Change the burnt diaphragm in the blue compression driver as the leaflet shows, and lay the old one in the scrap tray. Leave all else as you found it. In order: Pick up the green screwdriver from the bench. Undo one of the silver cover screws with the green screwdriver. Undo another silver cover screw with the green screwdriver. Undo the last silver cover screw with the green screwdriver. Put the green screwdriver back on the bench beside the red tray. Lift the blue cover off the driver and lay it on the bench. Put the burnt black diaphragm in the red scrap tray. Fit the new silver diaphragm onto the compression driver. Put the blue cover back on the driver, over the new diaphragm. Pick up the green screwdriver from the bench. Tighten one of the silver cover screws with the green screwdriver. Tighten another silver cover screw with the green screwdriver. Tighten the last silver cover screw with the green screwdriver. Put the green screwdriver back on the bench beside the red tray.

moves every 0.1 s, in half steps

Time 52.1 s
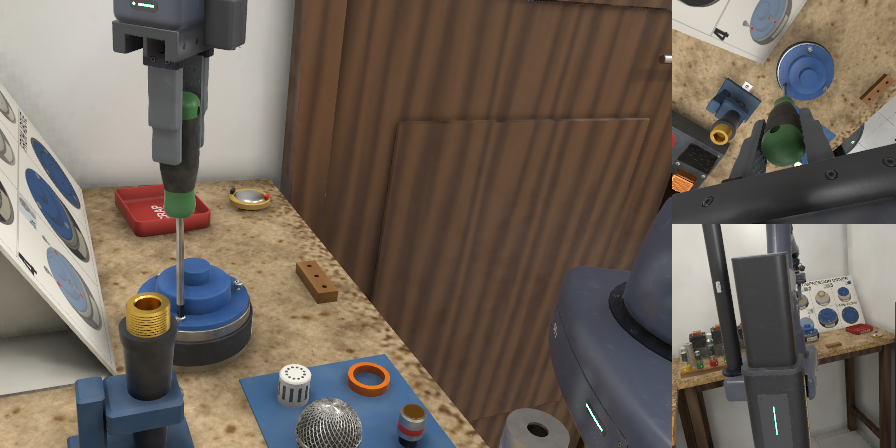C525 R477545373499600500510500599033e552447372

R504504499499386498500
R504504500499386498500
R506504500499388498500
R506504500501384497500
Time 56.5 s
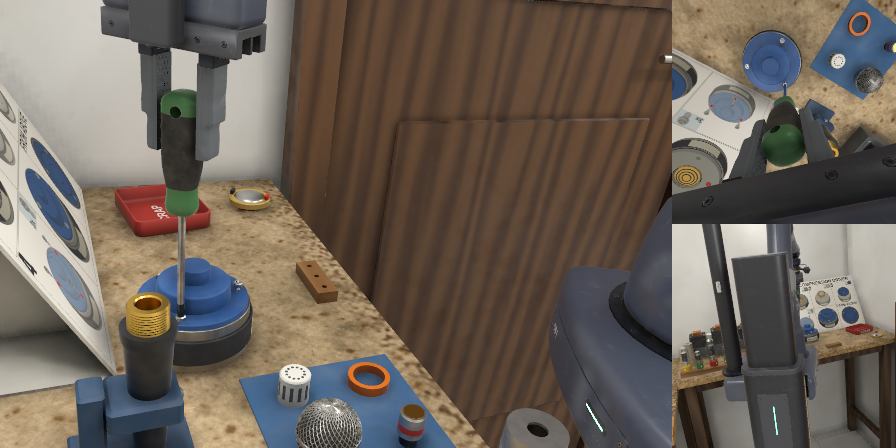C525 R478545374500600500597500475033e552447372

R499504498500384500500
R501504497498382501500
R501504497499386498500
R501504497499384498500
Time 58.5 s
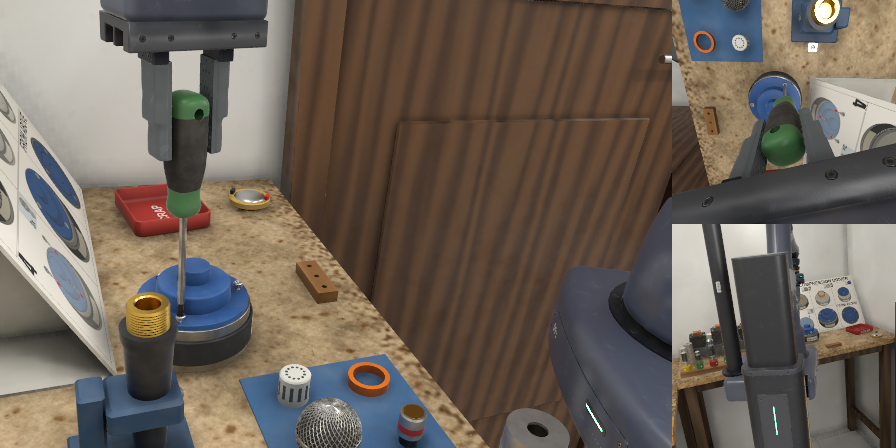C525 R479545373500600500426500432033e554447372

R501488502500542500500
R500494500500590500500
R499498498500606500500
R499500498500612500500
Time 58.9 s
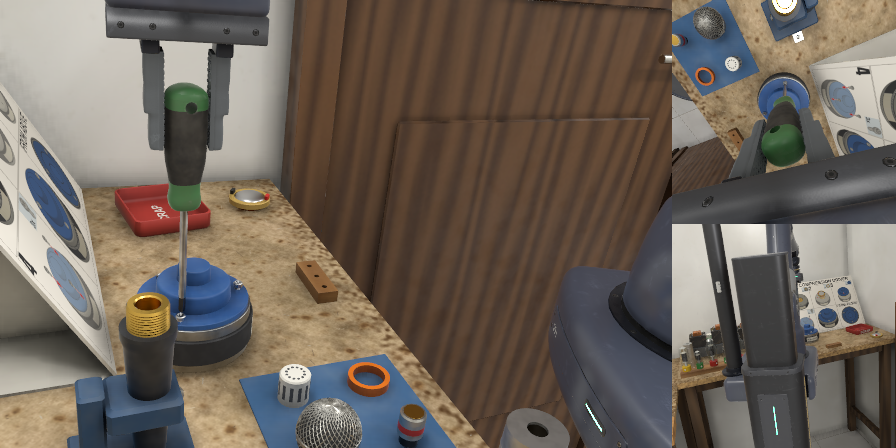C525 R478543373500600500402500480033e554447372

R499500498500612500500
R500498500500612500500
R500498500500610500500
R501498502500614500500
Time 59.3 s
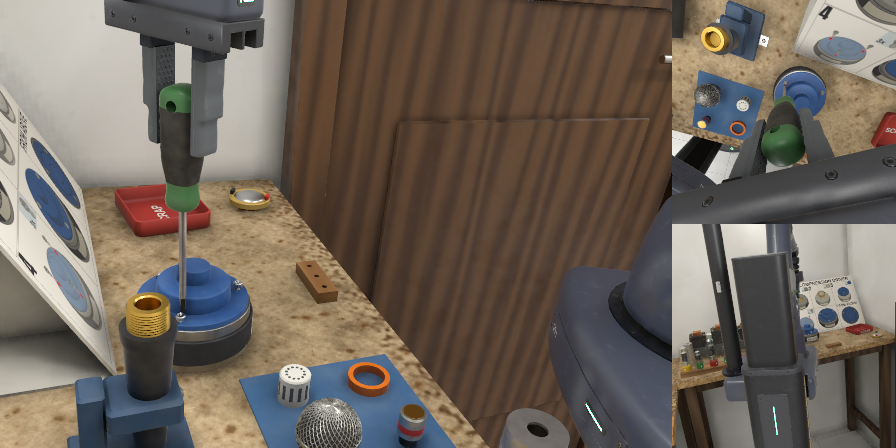C525 R478543373500600500420500560033e553447372

R499498503500614500500
R499498503500614500500
R499500503500612500500
R499498503501612502500
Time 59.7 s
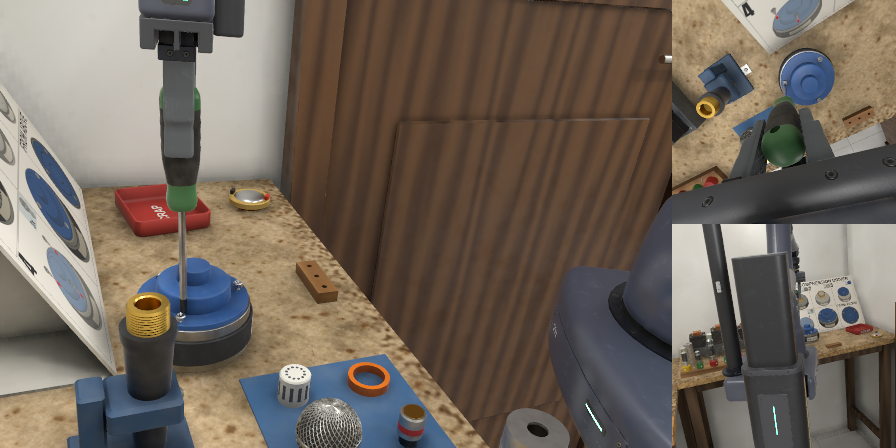C525 R477543373501600500494500600033e553447372

R501498502501614502500
R501498504500612500500
R501498504500612500500
R501498504501612502500
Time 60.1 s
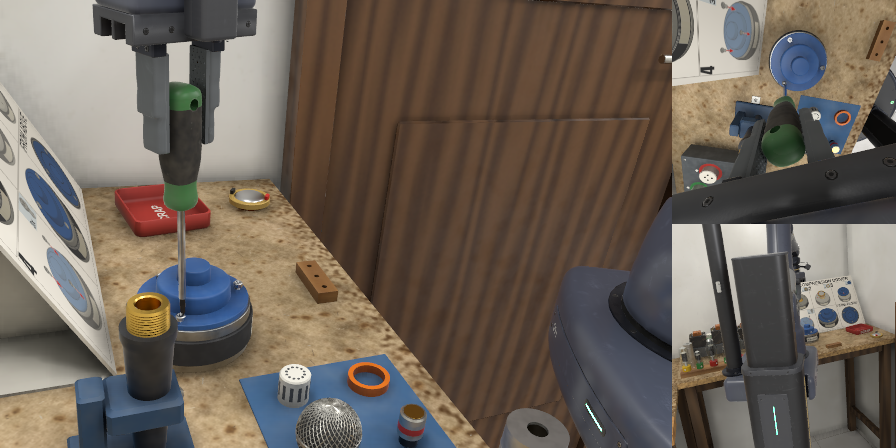C525 R477543373500600500571500570033e553447372

R503498503501614502500
R503498503500612500500
R503498503500614500500
R503500501500614500500
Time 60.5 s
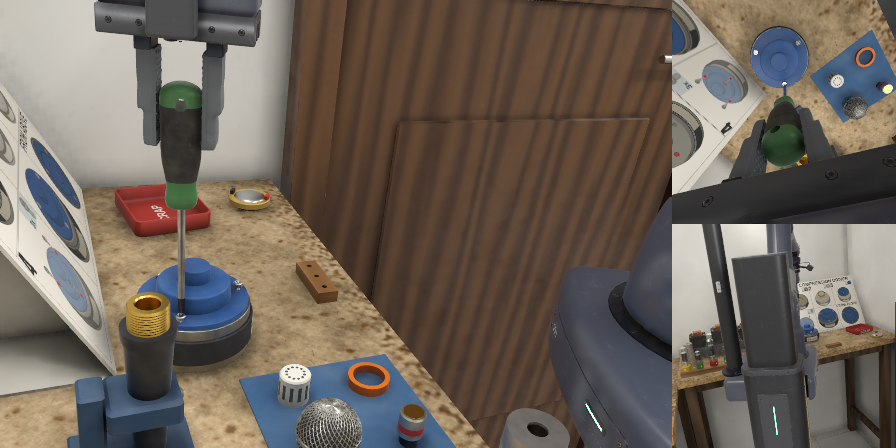C525 R478543374500600500600500492033e553447372

R504500500501612502500
R504500500501602502500
R504504500500566500500
R503512501
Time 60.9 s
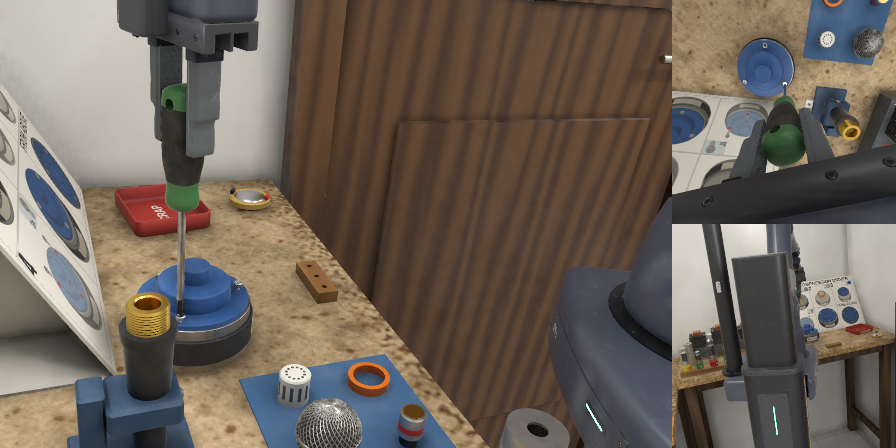C525 R478544374500600500570500429033e553447372

hold
R503504501500500500500
hold
hold
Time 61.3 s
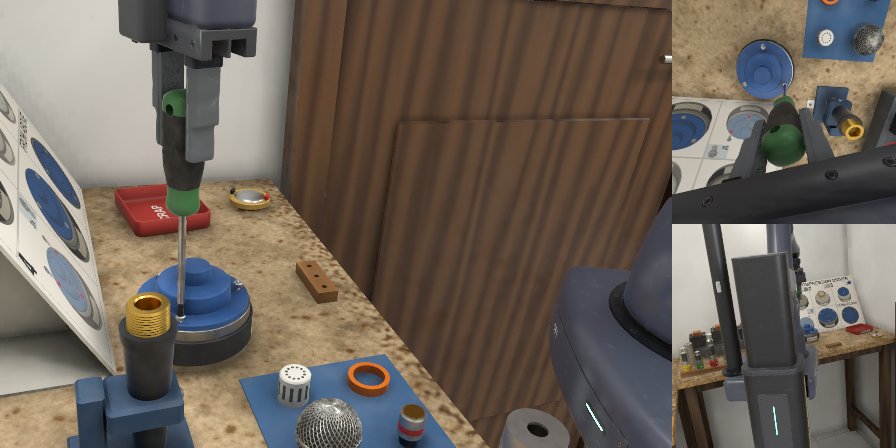C525 R478545374500600500569500428033e553447372

R500504500500452500500
R498504501500404500500
R498504501500388500500
R500504500500386500500
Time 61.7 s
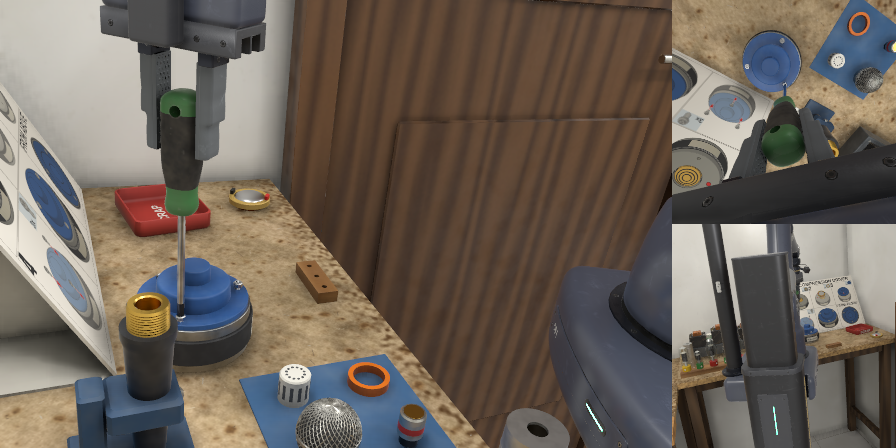C525 R478545374500600500597500475033e553447372

R499504498500384500500
R499504498499388498500
R499504498499386498500
R501504497497386499500
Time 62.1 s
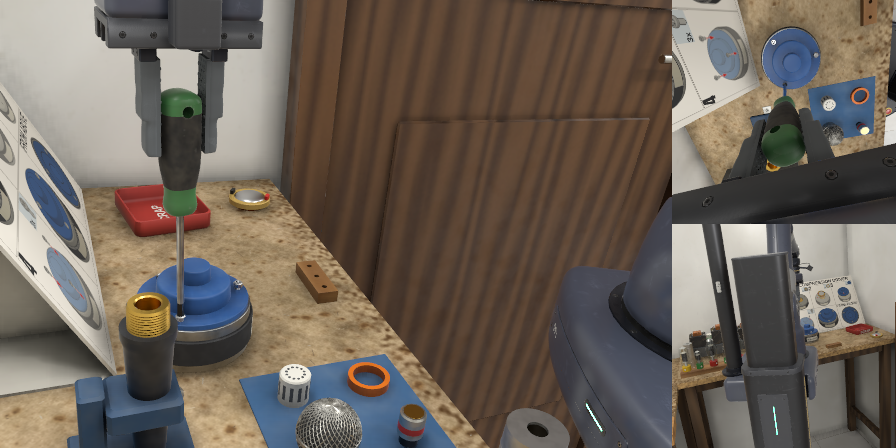C525 R477545374500600501582500557033e552447372

R503504497497384499500
R503504497499388498500
R503504497499386498500
R504504499499384498500
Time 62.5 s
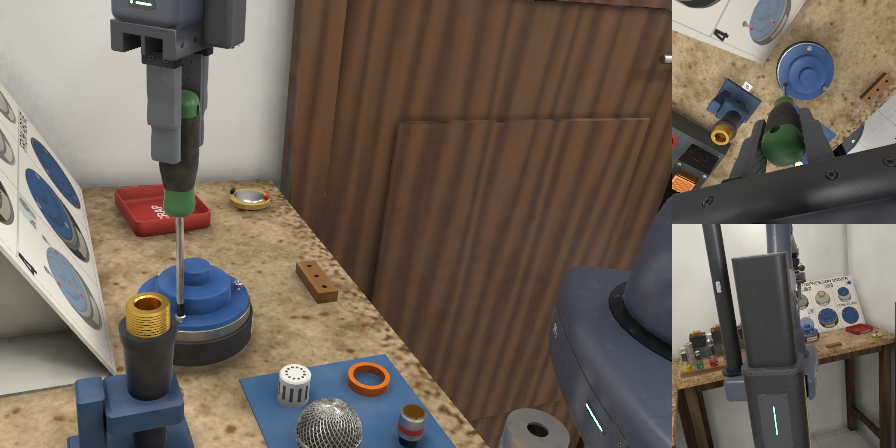C525 R477545373499600501511499599033e552447372

R506504500499384498500
R506504500499386498500
R504504500499384498500
R504504500499384498500
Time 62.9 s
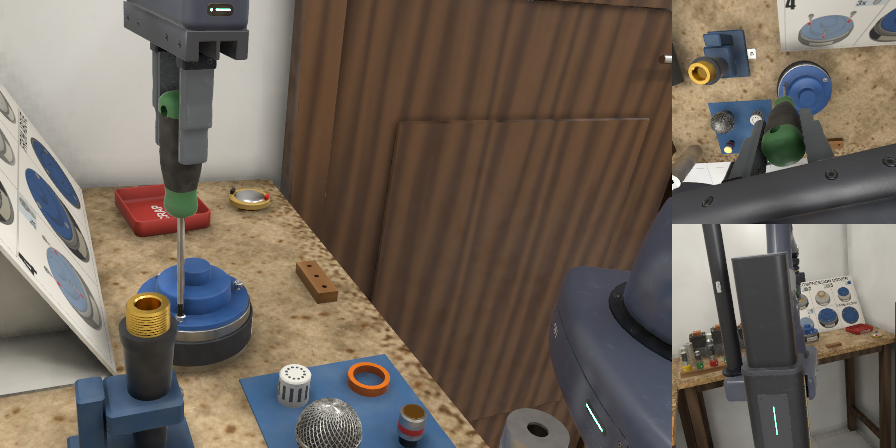C525 R478545373499600500432499573033e553447372

R504504500501384497500
R505504502501384497500
R505504502499386498500
R505504502499386498500
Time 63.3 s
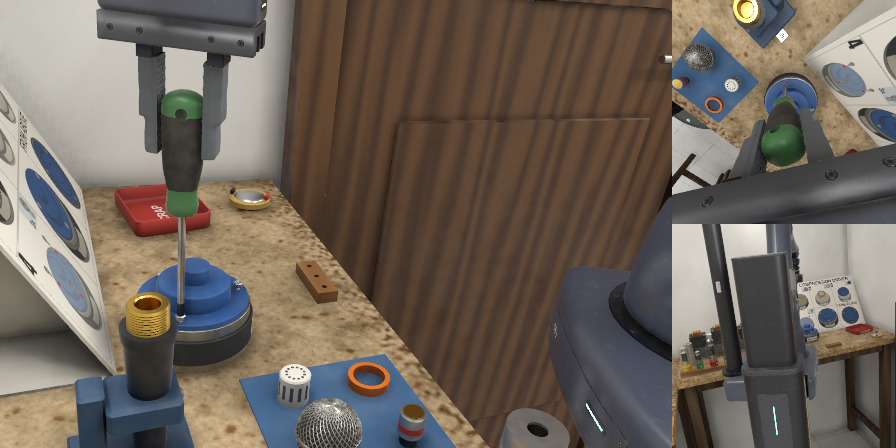C525 R478545373499600500400499496033e553447372

R505504502502386499500
R503502503502392499500
R501496504499434498500
R501490504499484498500
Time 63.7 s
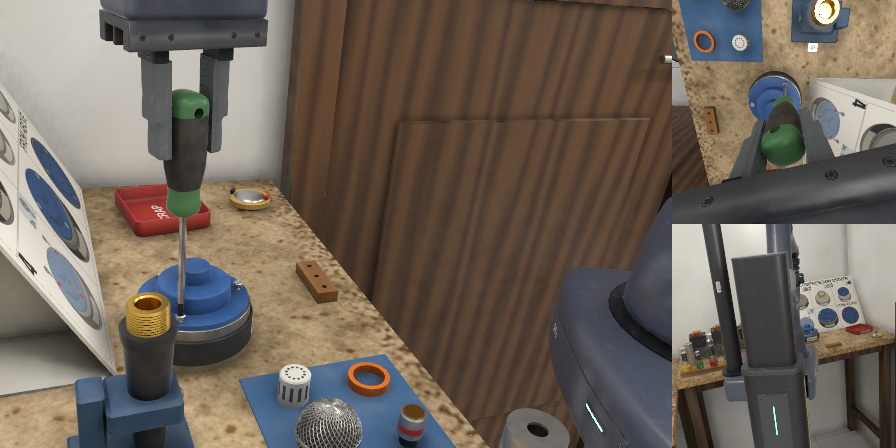C525 R478544373500600500427500432033e553447372

R503490501500542500500
R502494499502590499500
R501498497500610500500
R499498498500610500500
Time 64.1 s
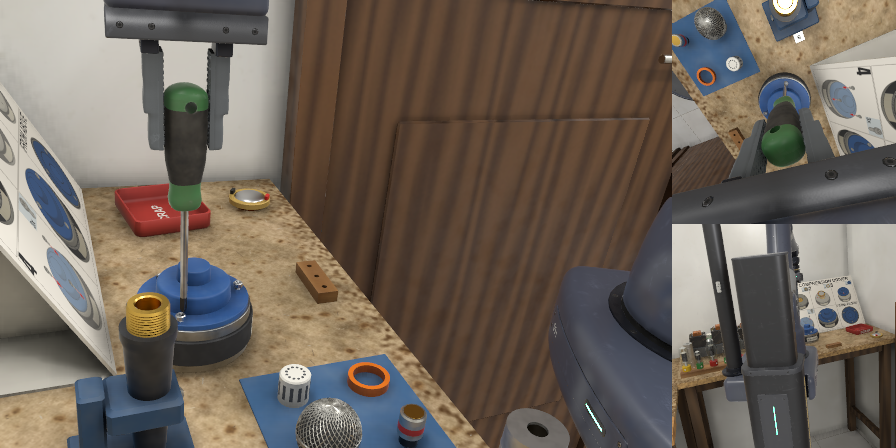C525 R479543373500600500402500480033e554447372

R500498500500612500500
R498500501500612500500
R498500501501610502500
R498498501500612500500
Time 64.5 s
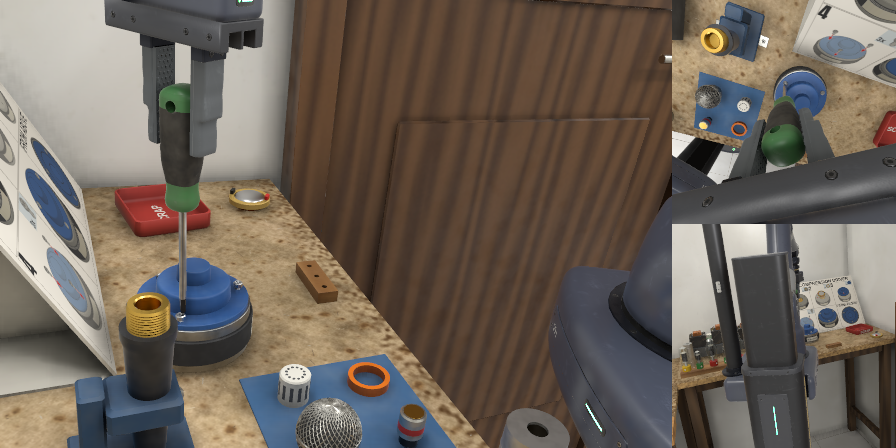C525 R478543373500600500421500562033e553447372

R500498500500610500500
R501498502500612500500
R501498502500610500500
R500498504500610500500
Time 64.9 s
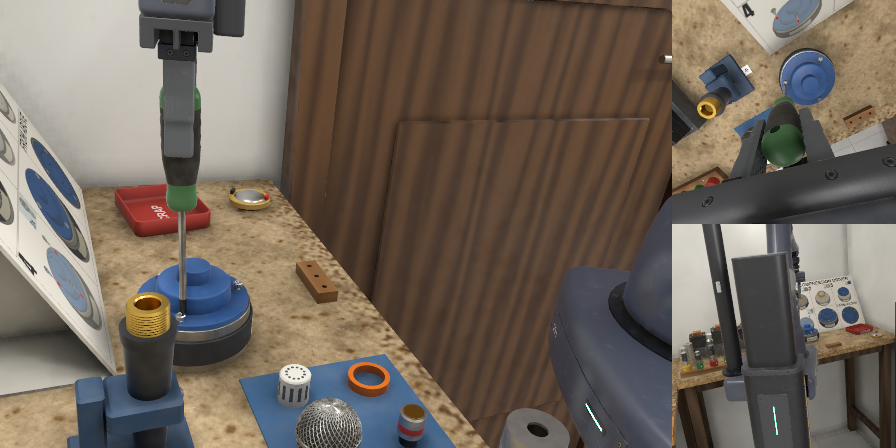C525 R478543373500600500494500600033e553447372

R500498504500612500500
R501498504501612502500
R501498502501610502500
R501498502500610500500
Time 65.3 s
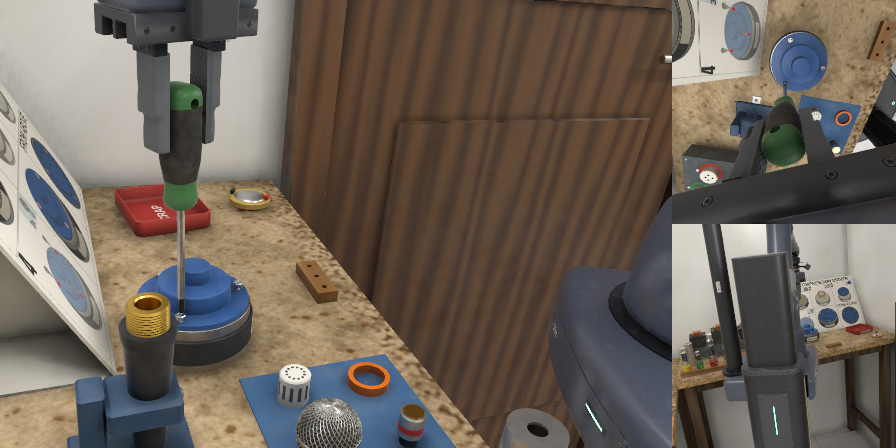C525 R477543373500600500571500570033e553447372

R503500503500614500500
R503500503500612500500
R503498503500612500500
R503498503500612500500
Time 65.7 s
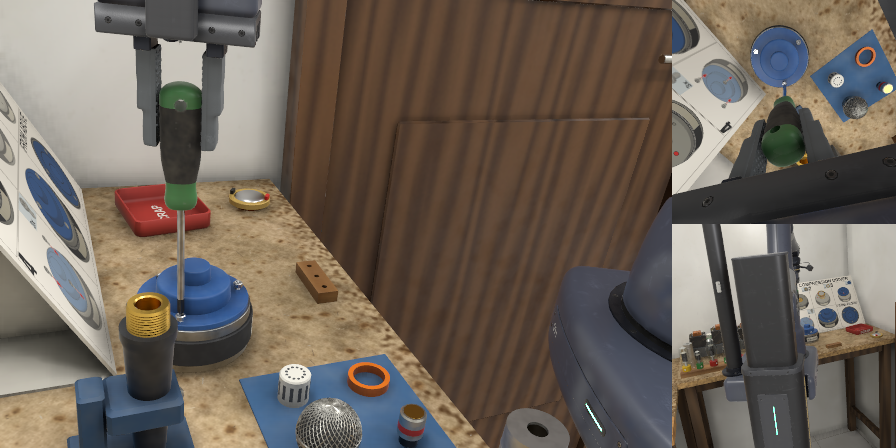C525 R478543374500600500600500492033e553447372

R505498502501614502500
R504500500501602502500
R504506500500564500500
R503512501
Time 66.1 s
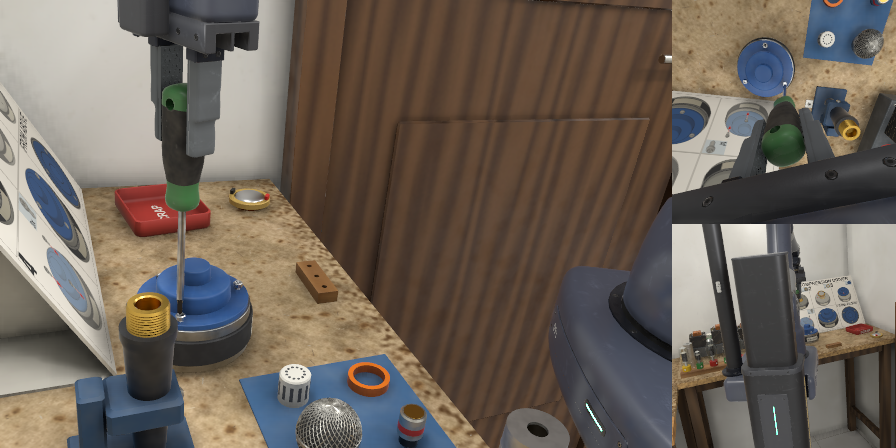C525 R478544374500600500570500429033e553447372

hold
R500504500500500500500
hold
hold
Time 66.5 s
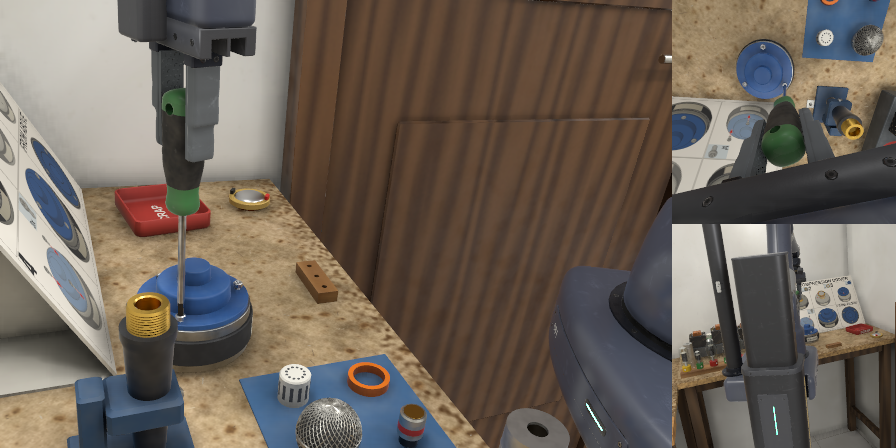C525 R478545374500600500569500428033e553447372

R501504502500452500500
R500504500500404500500
R500504500500386500500
R500504500500384500500
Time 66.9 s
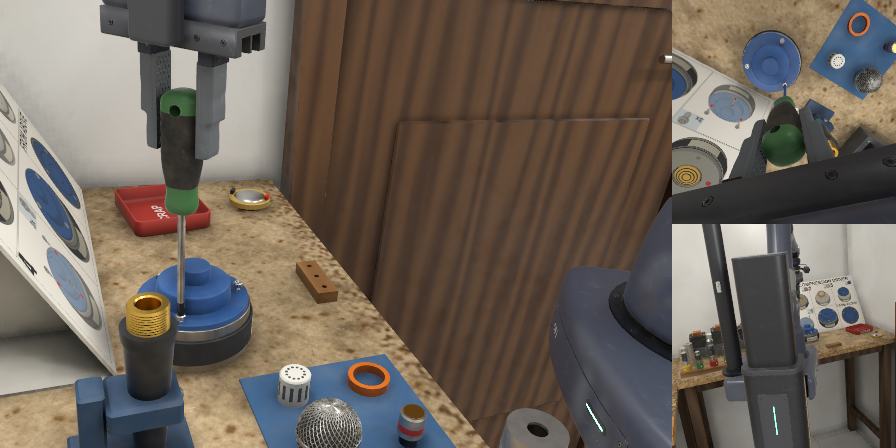C525 R478545374500600500597500476033e553447372

R500504500497386499500
R499504498499384498500
R501504497499386498500
R503504497499386498500
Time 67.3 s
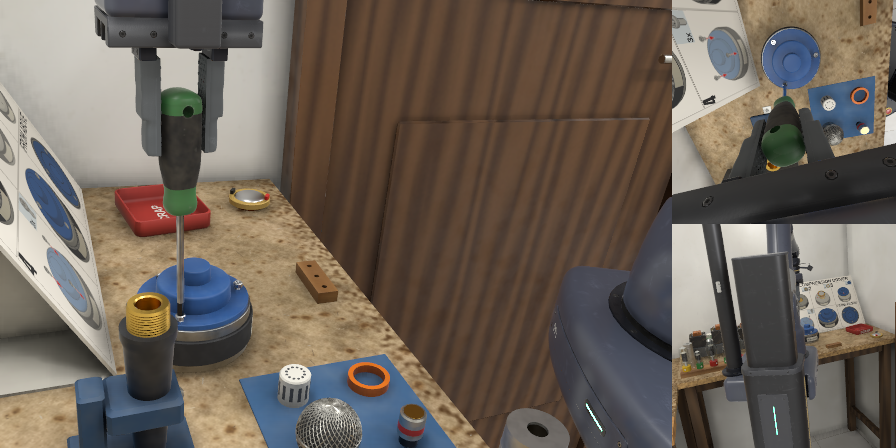C525 R477545374500600501582500557033e552447372

R504504499497384499500
R504504499499386498500
R504504499499388498500
R504504499499386498500
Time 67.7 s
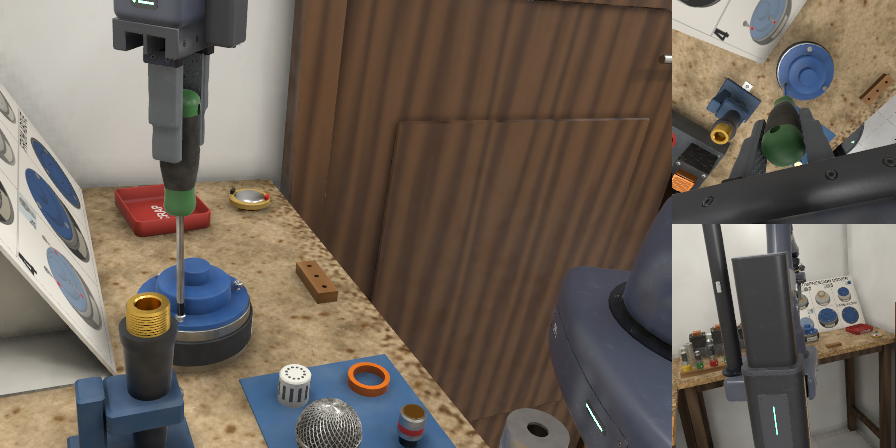C525 R477544373499600500511500599033e553447372

R506504498499384498500
R506504498499386498500
R506504500501384497500
R504504500500386496500
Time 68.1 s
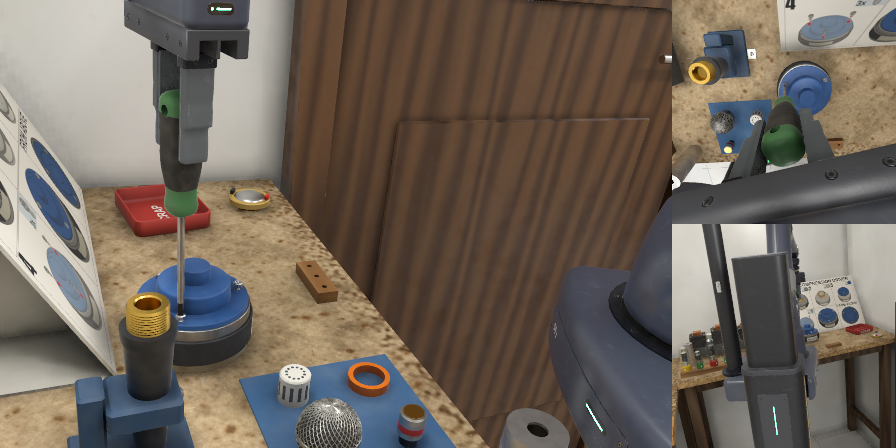C525 R478544373499600500432499573033e553447372

R505504502500384496500
R507504501499384498500
R508504503499386498500
R505504502501386497500
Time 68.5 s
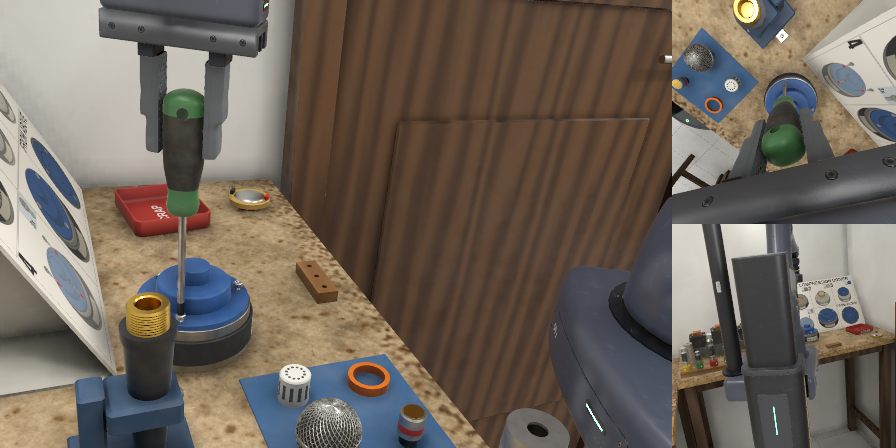C525 R478544373499600500400499496033e554447372

R503504503501386497500
R504502505501392497500
R504496505501432497500
R503490503502484499500
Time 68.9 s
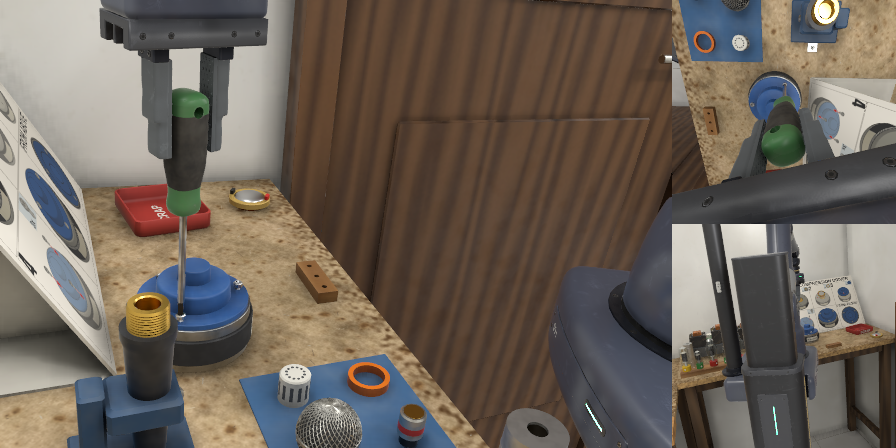C525 R479544373499600499427499432033e554447372

R503490501502544499500
R501494497500590500500
R499498498500608500500
R500498500500612500500
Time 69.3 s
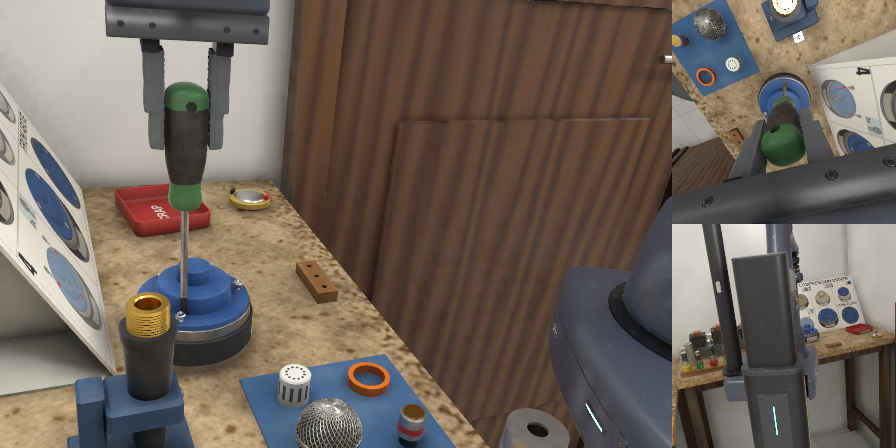C525 R479543373500600500402500481033e554447372

R500498500500610500500
R500498500500614500500
R500500500500614500500
R498500501500610500500
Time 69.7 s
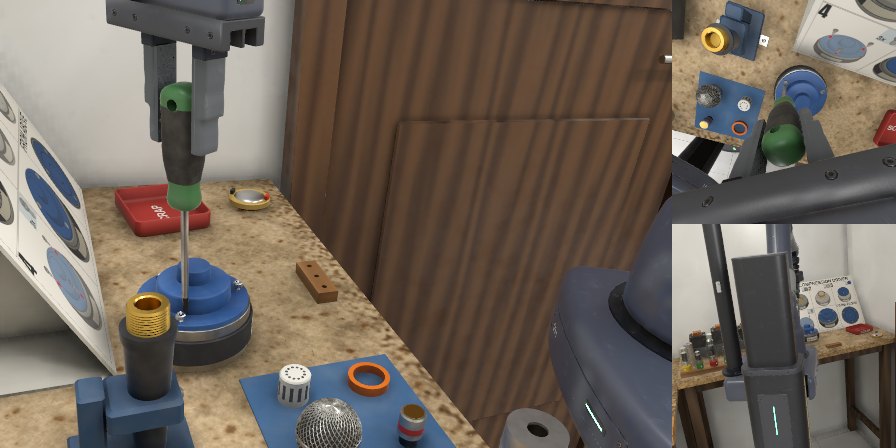C525 R478543373500600500421500562033e553447372

R498498501501610502500
R499498503501614502500
R501498502500614500500
R501498502500612500500
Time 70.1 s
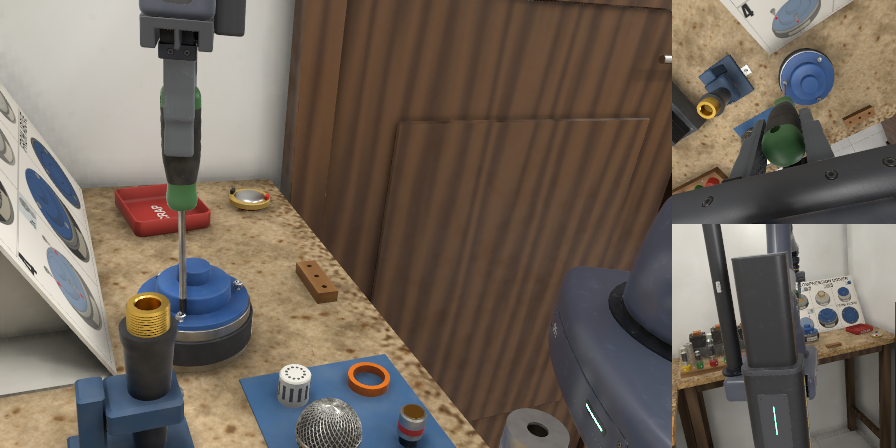C525 R478543373500600500495500600033e553447372

R500498504500610500500
R500498504501610502500
R501498504501612502500
R503498503500612500500
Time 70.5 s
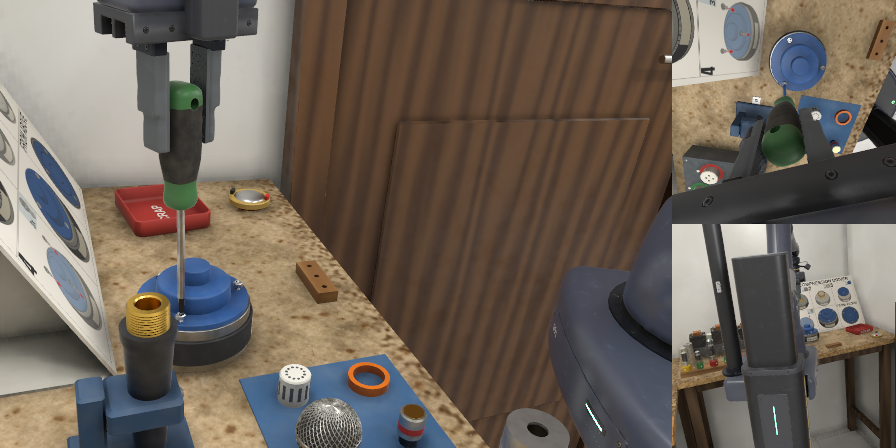C525 R477543373500600500572500569033e553447372

R503498503500612500500
R503500503501612502500
R503498503501612502500
R503498503500612500500
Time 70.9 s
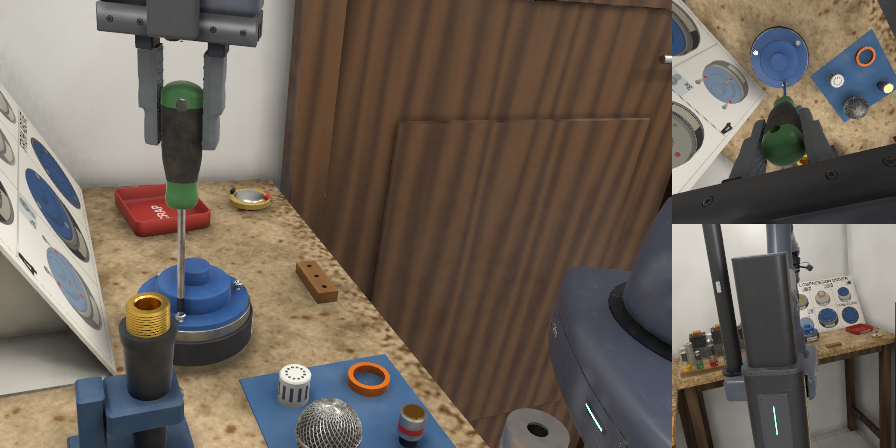C525 R478543374500600500600500491033e553447372

R504498500500612500500
R504500500500606500500
R503506501501564502500
R503512501500522500500
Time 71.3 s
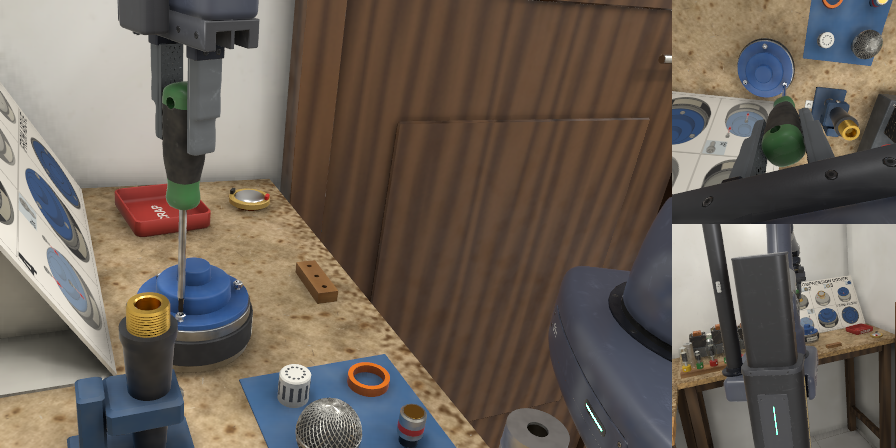C525 R478544374500600500571500429033e553447372

R502510499
hold
hold
R501504502500452500500
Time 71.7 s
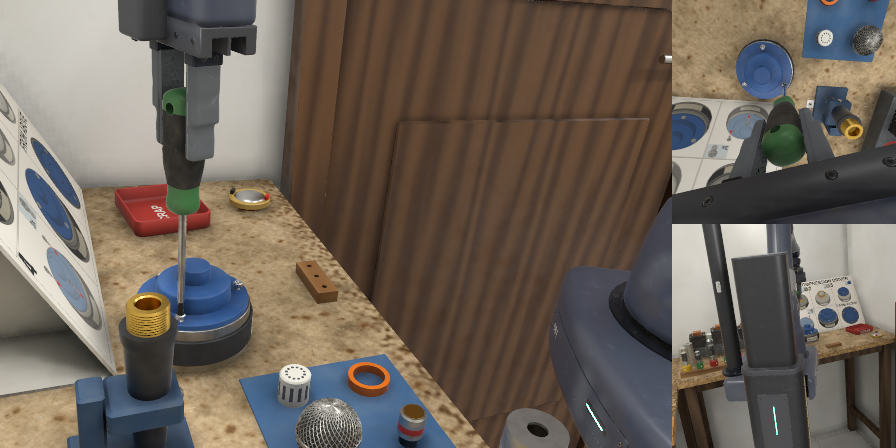C525 R478544374500600500572500431033e553447372

R500504500500404500500
R500504500500386500500
R500504500500386500500
R500504500500388500500
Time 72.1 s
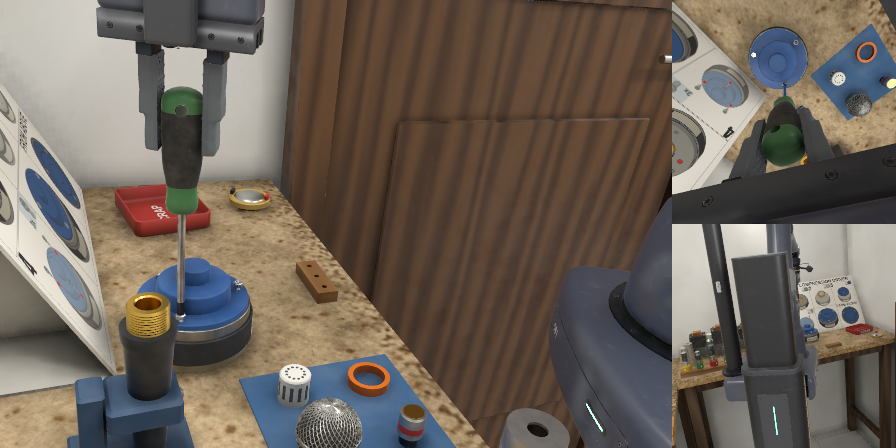C525 R478544374500600500600500508033e553447372

R499504498499384498500
R501504497499386498500
R501504497499386498500
R503504497497388499500
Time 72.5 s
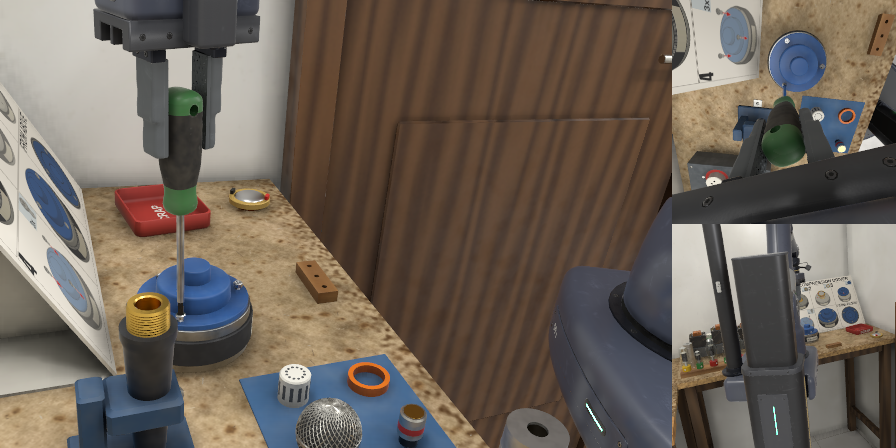C525 R477544373499600501559500580033e553447372

R503504497497384499500
R505504496499386498500
R506504498499386498500
R506504498499384496500
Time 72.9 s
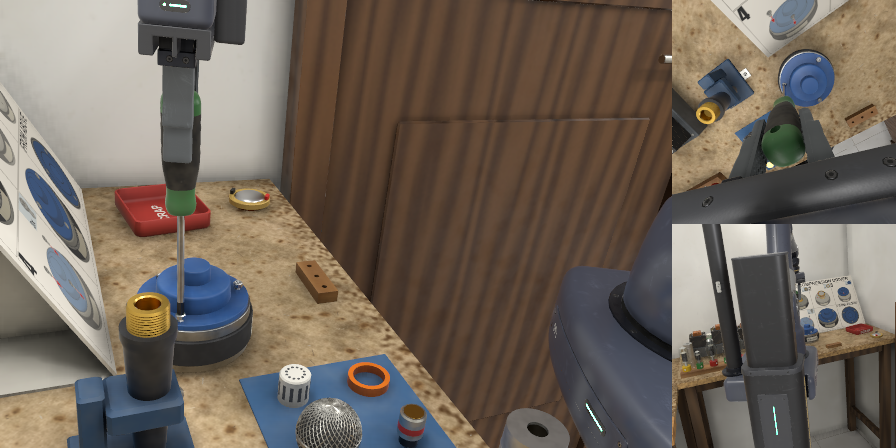C525 R478544373498600501478499598033e553447372

R506504498499388496500
R506504500499386496500
R506504500499386496500
R506504500501386497500
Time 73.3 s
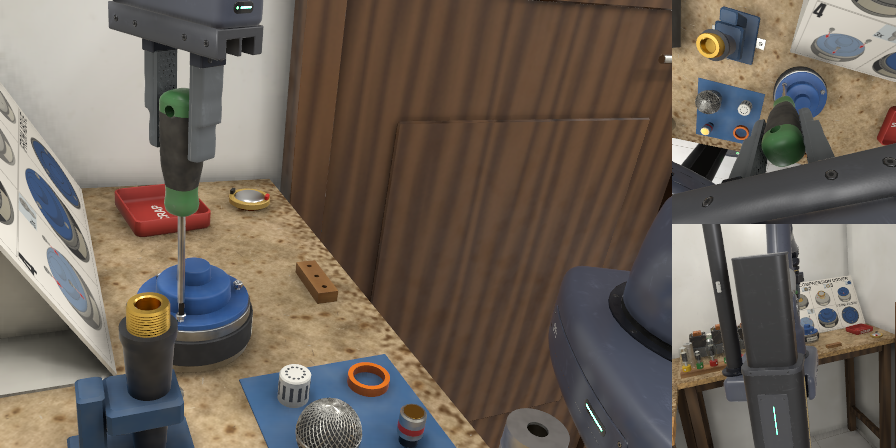C525 R478544373499600500412499548033e553447372

R507504501501384497500
R505504502501384497500
R506504504501386497500
R506504504501386497500
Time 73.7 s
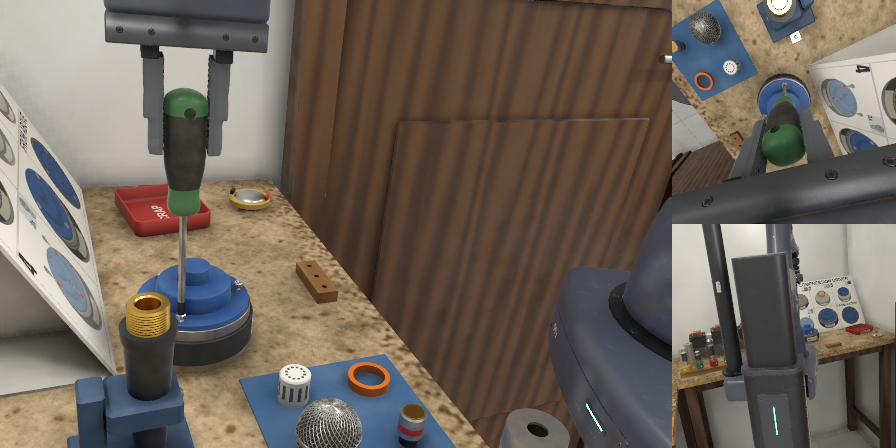C525 R479544373499600500407499464033e554447372

R504504505501394497500
R503504503501434497500
R503504503501476497500
hold
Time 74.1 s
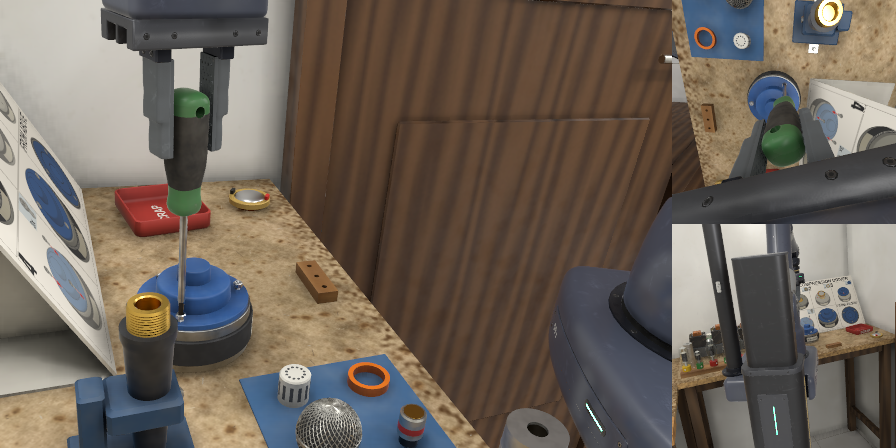C525 R479544373499600500428499431033e554447372

hold
R503494501
R503484501501506497500
R501480502502544499500
